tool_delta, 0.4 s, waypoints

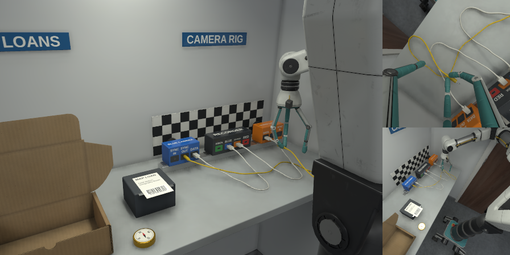R 347 396 948, 4 100 -4, -66 6 75, 49, tips 0 -69 199, 8 10 201, -8 9 202. Base. Camera 481, 0 33 94, 100 -1 0

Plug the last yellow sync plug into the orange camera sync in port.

R396531499499501523511i473497489m527497489
